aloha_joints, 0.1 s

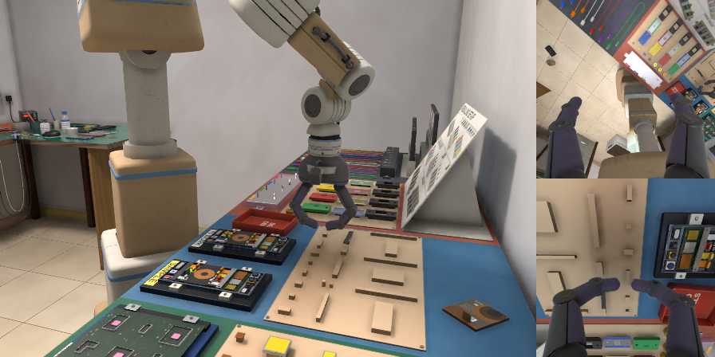R joints 15 55 -47 94 -63 -35 -31, 245 -399 843, 0 1 -100, -70 71 0, 14, tips 0 -16 130, 0 15 131. L joints 133 1 -116 81 -73 46 -103, 397 99 1287, 0 0 -100, 0 -100 0, 126, tips 0 75 146, 0 -74 147. Torso joints 685. Base. Camera -168 -1044 1145, 41 88 -26, 91 -42 0
[2.330, 0.021, -2.023, 1.418, -1.280, 0.810, -1.801, 1.00, 0.000, 0.075, 0.146, 0.000, -0.074, 0.147, 0.261, 0.967, -0.822, 1.635, -1.093, -0.609, -0.537, 0.11, 0.000, -0.016, 0.130, 0.000, 0.015, 0.131, 0.685, 0.000, 0.000, 0.000]

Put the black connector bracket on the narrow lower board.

[2.330, 0.022, -2.022, 1.420, -1.281, 0.810, -1.800, 1.00, 0.000, 0.075, 0.146, 0.000, -0.074, 0.147, 0.373, 0.896, -0.824, 1.467, -1.145, -0.584, -0.593, 0.12, 0.000, -0.016, 0.130, 0.000, 0.016, 0.130, 0.685, 0.000, 0.000, 0.000]
